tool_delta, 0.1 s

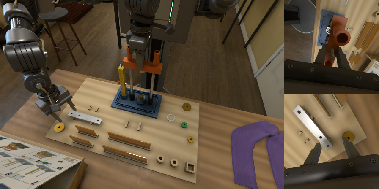R -315 559 314, 10 99 -6, -64 2 -77, 60. L 4 353 415, 0 100 0, -26 0 -97, 28. Base. Camera 1442, 2 80 61, 100 -2 0

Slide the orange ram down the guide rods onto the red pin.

R490548516498481510500 L496489503501500500489 B500500500
